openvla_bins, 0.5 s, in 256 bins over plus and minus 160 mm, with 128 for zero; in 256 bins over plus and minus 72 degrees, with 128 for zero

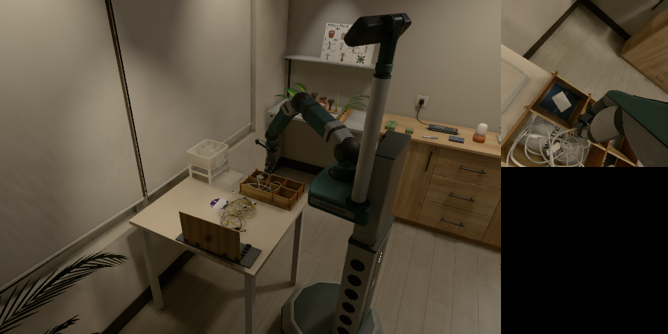R 92 35 1991, -38 92 -2, 56 24 79, 0, tips 15 43 125, 25 52 126, 7 48 125. Base. Camera 1151, 0 -86 -51

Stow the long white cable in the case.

103 134 121 140 81 108 1 128 128 128 128 128 128 128 128 128 128 128 128
